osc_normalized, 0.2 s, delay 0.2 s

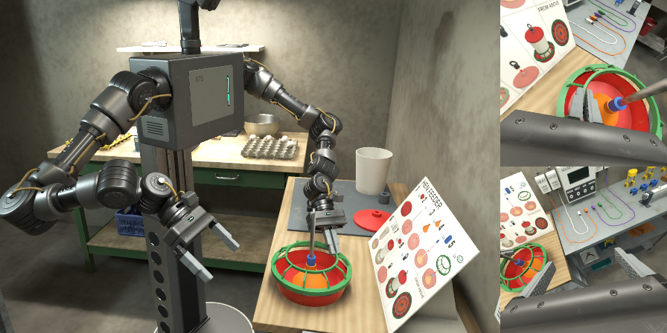R 461 -395 248, 78 12 -62, 16 -99 0, 110. L 581 -21 101, 54 -56 -63, -70 -71 3, 5. Base. Camera 882 -897 713, -52 77 -36, 83 56 -1

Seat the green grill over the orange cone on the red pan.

[0.000, 0.000, 0.000, 0.000, 0.000, 0.000, -1.00, -0.002, 0.001, -0.033, 0.000, 0.000, 0.000, 1.00, 0.000, 0.000, 0.000]
